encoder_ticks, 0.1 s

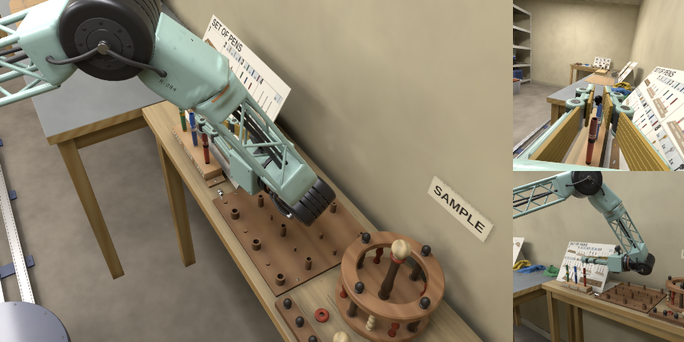R joints 28 66 81 56 109 27, 770 -92 194, -18 98 -1, 98 18 0, 17. Torso joints 144. Camera 453 -895 869, 35 61 -71, 87 -49 0
2366,2799,2969,2689,3292,2353,17,144

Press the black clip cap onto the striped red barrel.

2366,2804,2967,2687,3293,2354,0,144
